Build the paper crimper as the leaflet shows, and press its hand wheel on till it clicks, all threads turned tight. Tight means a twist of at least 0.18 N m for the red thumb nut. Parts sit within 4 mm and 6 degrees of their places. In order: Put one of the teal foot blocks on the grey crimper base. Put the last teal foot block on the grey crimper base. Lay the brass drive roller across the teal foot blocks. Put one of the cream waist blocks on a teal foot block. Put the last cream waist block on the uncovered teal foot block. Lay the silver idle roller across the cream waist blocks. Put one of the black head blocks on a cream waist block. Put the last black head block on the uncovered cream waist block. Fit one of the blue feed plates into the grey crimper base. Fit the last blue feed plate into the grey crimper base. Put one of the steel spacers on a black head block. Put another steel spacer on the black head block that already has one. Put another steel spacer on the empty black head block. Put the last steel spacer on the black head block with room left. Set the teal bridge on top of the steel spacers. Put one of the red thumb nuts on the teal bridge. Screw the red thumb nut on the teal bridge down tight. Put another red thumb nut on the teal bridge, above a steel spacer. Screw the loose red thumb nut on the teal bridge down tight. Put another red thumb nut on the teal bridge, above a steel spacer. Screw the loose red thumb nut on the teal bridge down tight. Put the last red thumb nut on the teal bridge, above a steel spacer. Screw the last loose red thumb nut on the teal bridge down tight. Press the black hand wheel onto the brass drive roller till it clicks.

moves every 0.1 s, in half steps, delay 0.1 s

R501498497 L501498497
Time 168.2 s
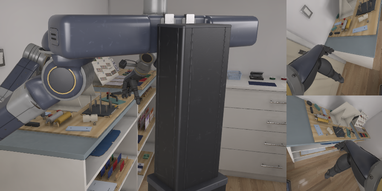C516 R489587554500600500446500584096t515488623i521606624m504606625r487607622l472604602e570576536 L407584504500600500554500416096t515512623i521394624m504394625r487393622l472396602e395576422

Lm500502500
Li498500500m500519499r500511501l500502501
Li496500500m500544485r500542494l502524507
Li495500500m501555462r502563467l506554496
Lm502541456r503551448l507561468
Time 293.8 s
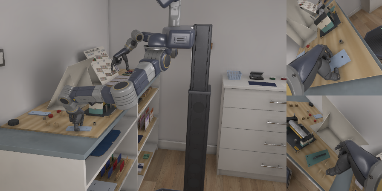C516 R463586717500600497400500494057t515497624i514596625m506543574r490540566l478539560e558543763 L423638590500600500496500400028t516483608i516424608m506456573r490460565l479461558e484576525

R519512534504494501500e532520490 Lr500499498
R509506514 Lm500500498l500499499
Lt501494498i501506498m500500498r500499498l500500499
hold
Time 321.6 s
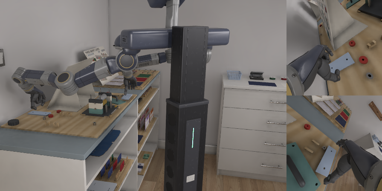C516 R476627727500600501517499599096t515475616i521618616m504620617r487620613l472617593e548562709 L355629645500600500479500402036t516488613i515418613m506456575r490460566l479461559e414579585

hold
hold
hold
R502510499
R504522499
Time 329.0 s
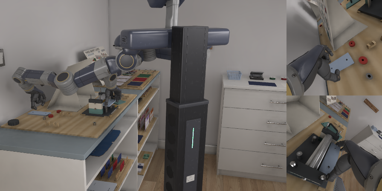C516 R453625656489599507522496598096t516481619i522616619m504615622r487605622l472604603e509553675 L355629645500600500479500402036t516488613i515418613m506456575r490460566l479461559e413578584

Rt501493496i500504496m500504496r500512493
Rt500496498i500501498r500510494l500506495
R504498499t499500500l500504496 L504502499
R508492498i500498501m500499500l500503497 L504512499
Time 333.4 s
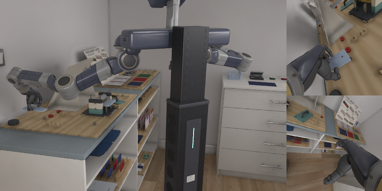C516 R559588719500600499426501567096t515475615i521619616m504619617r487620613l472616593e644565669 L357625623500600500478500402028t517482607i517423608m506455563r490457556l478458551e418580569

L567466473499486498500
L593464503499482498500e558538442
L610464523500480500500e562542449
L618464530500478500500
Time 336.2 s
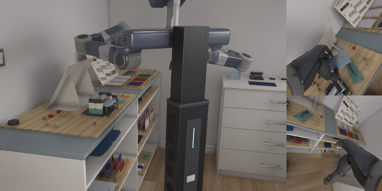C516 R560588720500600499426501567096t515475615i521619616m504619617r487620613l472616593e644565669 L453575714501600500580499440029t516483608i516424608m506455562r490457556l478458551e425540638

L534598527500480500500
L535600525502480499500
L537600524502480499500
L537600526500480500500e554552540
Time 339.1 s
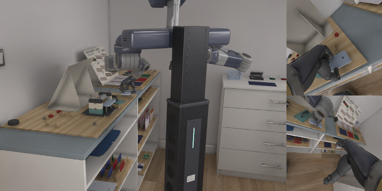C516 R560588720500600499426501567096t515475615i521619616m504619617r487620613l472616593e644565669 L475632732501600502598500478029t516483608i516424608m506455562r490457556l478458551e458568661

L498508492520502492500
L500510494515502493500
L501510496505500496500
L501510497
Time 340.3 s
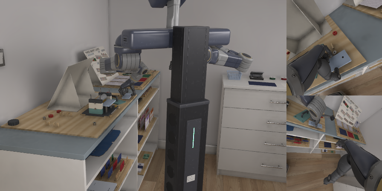C516 R560588719500600499426501567096t515475615i521619616m504619617r487620613l472616593e644565669 L475636732506599513597497477029t517483608i516425608m506455562r490457556l478458551e451571657

Lt499502500i500498500
Lt498504502i499496501
Lt498507507i499492509m500501503r500502502l500501502
Lt499506507m500501506r500503504l501502503
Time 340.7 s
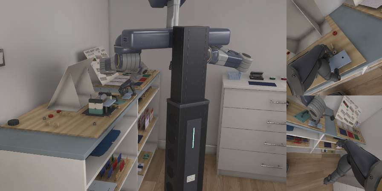C516 R560588720500600499426501567096t515475615i521619616m504619617r487620613l472616593e644565669 L475636732506599513597497477032t516485608i516423608m506455562r490457556l478458551e451571657

Lm500500507r500502507l501502505
Lt500501502i500499501m500500506l500501503
Lm500500506r500500503
Lr500500502l500500502
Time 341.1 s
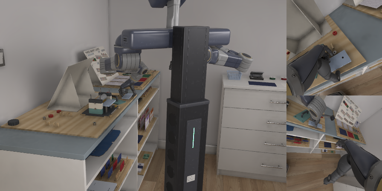C516 R560588719500600499426501567096t515475615i521619616m504619617r487620613l472616593e644565669 L475636732506599513597497477041t515491615i515416617m506456570r490460562l479460556e451571657

Lr500500502
Lm500500501
Lr500500502l500500502
hold
hold
L499500496l501500501
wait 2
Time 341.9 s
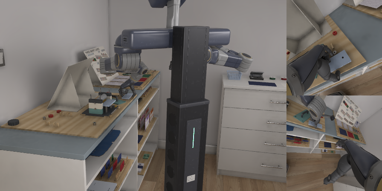C516 R560588720500600499426501567096t515475615i521619616m504619617r487620613l472616593e644565669 L475636732506599513597497477040t515491616i515416617m506456574r490460566l479461559e451571657

L499492496
L499482496500502500500
L499468498500508500500
L497462499499518503500
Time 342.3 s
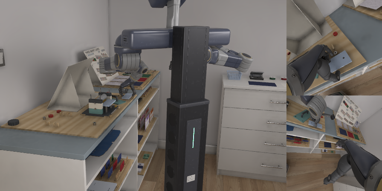C516 R560588720500600499426501567096t515475615i521619616m504619617r487620613l472616593e644565669 L475633731506599513597497476040t515491616i515416617m506456574r490460566l479461560e451570657

L497466497497538503500
L495476497497556503500e454478479
L494486500497568505500e447478470
L494494500497576505500e444488463
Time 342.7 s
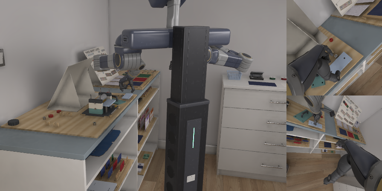C516 R560588720500600499426501567096t515475615i521619616m504619617r487620613l472616593e644565669 L474627732507599509587498451040t515491616i515416616m506456574r490460566l479461560e443566654

L496498499497580505500
L495498497498580507500e452490460
L495498497500580506500
L497498497500580506500
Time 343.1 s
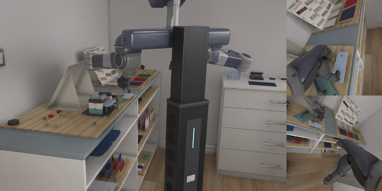C516 R560588719500600499426501567096t515475615i521619616m504619617r487620613l472616593e644565669 L473627732505600502538500408040t515491616i515416616m506456574r490460566l479461560e432564646

L497498497502574506500e476492476
L496496499504564505500
L496496499501548504500
L497498499501530502500
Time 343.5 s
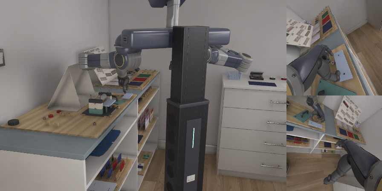C516 R560588719500600499426501567096t515475615i521619616m504619617r487620613l472616593e644565669 L472627732501600502491502400040t515491616i515416616m506456574r490460566l479461560e426562640

hold
L499500496500504500500
hold
hold
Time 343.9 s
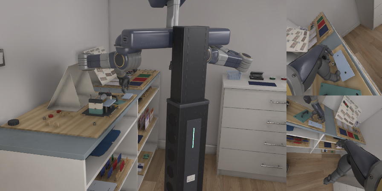C516 R560588719500600499426501567096t515475615i521619616m504619617r487620613l472616593e644565669 L472627732500600501477501403040t515491616i515416616m506456574r490460566l479461560e426563639

hold
Lt501504502i500493501m500499505r500500501
Lt501519504i501478499m499488524r499498515l500501506
Lt501535498i504464494m497454540r496477541l499494529
Lt500537490i506464490m498423529r494437545l494462544
Lt499527487m499426508r495413521l491421523
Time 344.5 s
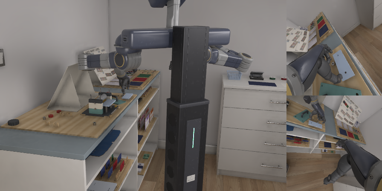C516 R560588719500600499426501567096t515475615i521619616m504619617r487620613l472616593e644565669 L472627732500600501477501403076t516510620i516394616m505444600r489457585l479462569e426563639

Li503490495r499433498l490425498
Lt500504496r503468489l495453479
Lr503491494
Lt500496503i500504504m500504504r502504504l503501502
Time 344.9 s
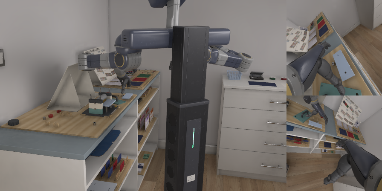C516 R560588720500600499426501567096t515475615i521619616m504619617r487620613l472616593e644565669 L472627732500600501477501403096t515536607i521371607m504371609r486372607l469381590e426563639

L499500498t500489509i500511509m500511509
L499502498t500494505i500502501m500501500r500505504l502502503
L501504497500498500500t500500501i500503502m500502501r500503502l501500501
L501506497t500499500i500503503m500504503r500504503l500502502
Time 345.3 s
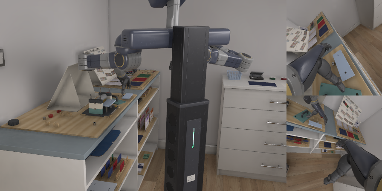C516 R560588719500600499426501567096t515475615i521619616m504619617r487620613l472616593e644565669 L472627732500600501477501403096t515529613i521378613m504377614r488376610l471382591e426563639

L501508496500498500500i500504503m500504504
L501508496t500496502i500504503m500504504
L501510497
L501514497500498500500l500499499
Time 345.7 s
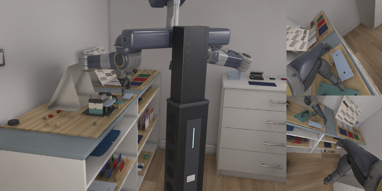C516 R560588719500600499426501567096t515475615i521619616m504619617r487620613l472616593e644565669 L472629732500600501479501402096t515528613i521380615m504379616r488380613l472385594e426564639

L501524497t500499501e505508503
L499530498e505510503
L499524498t500499501
L499514496t500498501i500503502m500502501
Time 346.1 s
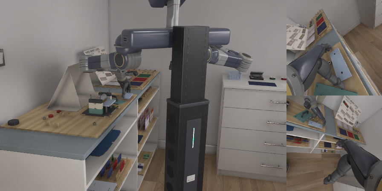C516 R560588719500600499426501567096t515475615i521619616m504619617r487620613l472616593e644565669 L473633732500600501480501402096t515526615i521381616m504380618r488380613l472385594e427566640

Lt499500500i500501500m500501500
Li500499500m500500499
Lt500499501i500504503m500504503r500504503l500504503
Lt500489506i500511507m500511507r500512508l500511508
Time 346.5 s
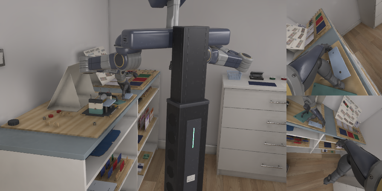C516 R560588719500600499426501567096t515475615i521619616m504619617r487620613l472616593e644565669 L473636732500600501480501402096t515525616i521382617m504381618r488380613l472385594e427567640

Lt500488507i500514508m500512507l500511508
Lt500491505i500504502m500506503r500511505
Lt501495501i500506502m500499498r500504502l499499500
Lt501486503i500509502m500500498
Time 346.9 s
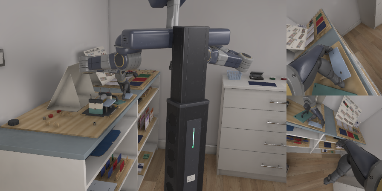C516 R560588719500600499426501567096t515475615i521619616m504619617r487620613l472616593e644565669 L473635732500600501480501402096t514523619i521387621m504390624r488392621l472397603e427567640

Lt501480505i499513504m500503499
Lm500505501
Lt499487503i499516505m500508502
Lm500509502
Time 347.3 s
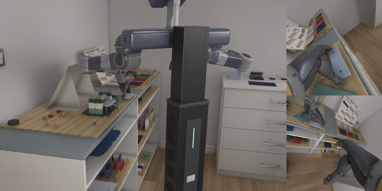C516 R560588719500600499426501567096t515475615i521619616m504619617r487620613l472616593e644565669 L473635732500600501480501402096t516517620i521386620m504387621r488393622l472397603e427567639

Lt498488502
hold
L499496498
L499490498
L498472494t497490502i500517505m501510502
L494456487
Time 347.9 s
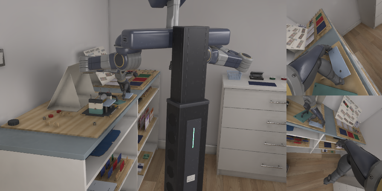C516 R560588720500600499426501567096t515475615i521619616m504619617r487620613l472616593e644565669 L472634732500600501480501402096t516516620i521385620m504386621r488393622l472397603e427566639

L480436470501500497500e473470475
L469422453501500496500e458458452
L457414436500500494500e449458430
L449418424500502494500e452468419
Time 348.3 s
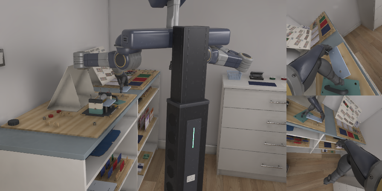C516 R560588719500600499426501567096t515475615i521619616m504619617r487620613l472616593e644565669 L468620724502600502480502402096t515517620i522386620m505387621r488393622l472397603e421560633

L449440424500502494500e459482416
L456468432500500494500e471494425
L468494451e481502445
L481504472
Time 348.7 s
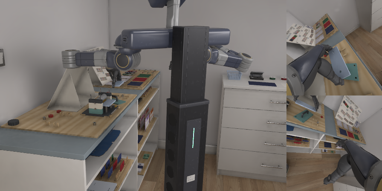C516 R560588719500600499426501567096t515475615i521619616m504619617r487620613l472616593e644565669 L459609711506600503480504402096t515517620i522386620m505387621r488393622l472397603e412555615

L492506488t498491502m499510503
L499502496499500498500
hold
hold
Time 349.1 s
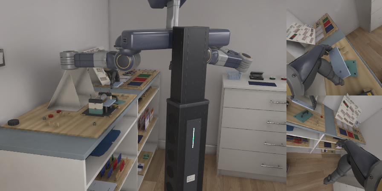C516 R560588720500600499426501567096t515475615i521619616m504619617r487620613l472616593e644566670 L456610707508600502480504402096t515518620i521387620m504387622r488393622l472397603e410556611

Re500494500 L499496498e501498502
R501490497e500486500 L499488498e501490502
R501474497e499474503 L501474497e501478502
R501458497e497464505 L501458497e501466502
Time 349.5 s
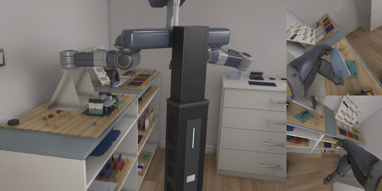C516 R560587719500600499426501567096t515475615i521619616m504619617r487620613l472616593e644564669 L456608707508600502480504402096t515518620i521387620m504387622r488393622l472397603e410555611

R499452498e497458505 L499454496e501460502
R499454496e499456504 L499456496e501458502
R499462496e499462503 L499462498e501464502
R499464498e499464503 L501462497e501464504
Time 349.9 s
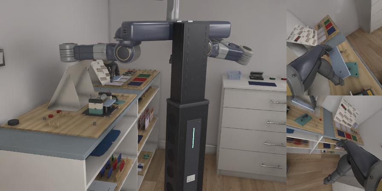C516 R560578719500600499426501567096t515475615i521619616m504619617r487620613l472616593e644555670 L456600707507600502480504402096t515518620i521387620m504387622r488393622l472397603e410547611

R501466497e498464501 L501466497t499491502i500517506m500511502e501464502
R501478497e499474498 L501480497e501474502
L499492498
hold
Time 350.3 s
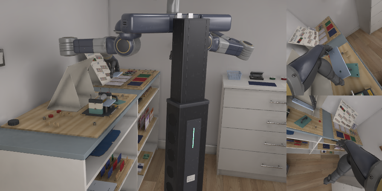C516 R560571719500600499426501567096t515475615i521619616m504619617r487620613l472616593e644548669 L456593707508600502480504402096t515518620i522387621m504388622r488393622l472397603e410539611

hold
hold
L499496496
L493490485
L483484472
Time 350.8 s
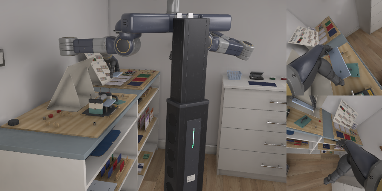C516 R560571720500600499426501567096t515475615i521619616m504619617r487620613l472616593e644548669 L456593707508600502480504402096t515518620i522387621m504388622r488393622l472397603e410539611

L464484452501502496500
L448492434500502494500e489514418
L433514420500502494500e495524403
L424536417500502492500e505544394
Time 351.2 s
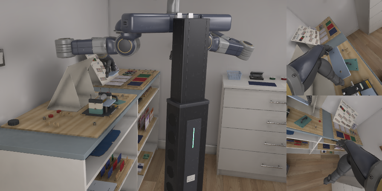C516 R560571720500600499426501567096t515475615i521619616m504619617r487620613l472616593e644548669 L449591698510599502479504402096t515518620i522387621m504388622r488393622l472397603e408540598

L421550415500500492500e516556397
L420558418500500494500e524554409
L423560419500502494500e530550422
L430560421500502494500e532546436
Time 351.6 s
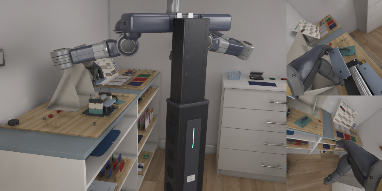C516 R560571719500600499426501567096t515475615i521619616m504619617r487620613l472616593e644548669 L432601680515599503479506402096t515518620i522387621m504388622r488393622l472397603e411551576

L454560433500502494500e531542451
L480558448e527536466
L506550467e521526479
L526540482
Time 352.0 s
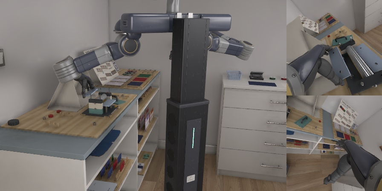C516 R560571719500600499426501567096t515475615i521619616m504619617r487620613l472616593e644548669 L421614665520598503478508403096t515518620i522387621m504388622r488393622l472397603e419561564

L524526490
L515512495
L508504498
hold
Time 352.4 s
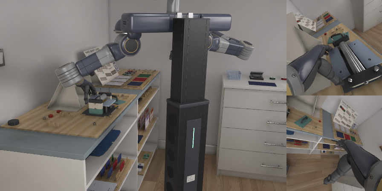C516 R560571719500600499426501567096t515475615i521619616m504619617r487620613l472616593e644548669 L425621663520598503478507403096t515518620i522387621m504388622r488393622l472397603e421564561

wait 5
L502498499
Li499518505
hold
hold
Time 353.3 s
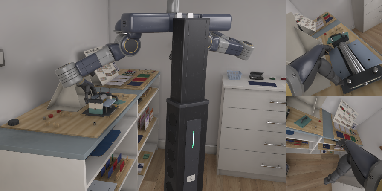C516 R560571719500600499426501567096t515475615i521619616m504619617r487620613l472616593e644548669 L426621663520598503478507403096t515518620i521387621m504388622r488393622l472397603e421564561

L501500497499500504500
L501500497499500511500
L503502497497500518500
L503502497496500522500
